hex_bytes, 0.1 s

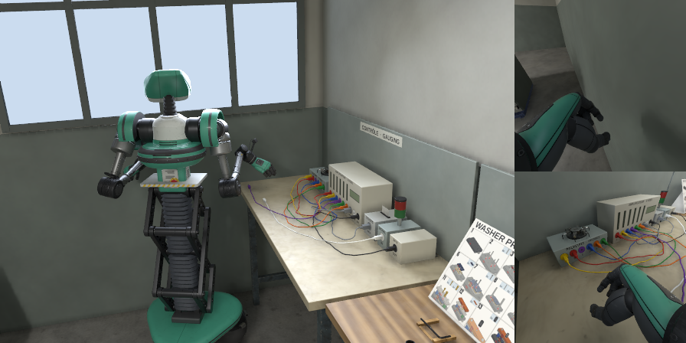R 44 749 2337, 37 79 49, 77 3 -63, 14, tips 15 26 124, 15 68 125, 6 44 74, -10 40 66, -21 39 60. L -755 750 2366, -6 81 59, 99 -2 13, 13, tips 15 -27 125, 15 -66 125, 6 -43 74, -10 -40 66, -22 -39 60. Base. Camera 850, -1 30 95, 100 5 0

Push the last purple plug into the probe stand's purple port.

7B87997E98887EB73BD99800800800800800800800800800800800800800800800800800800800800800DE0800800800800800800800800800800800800800800800800800800
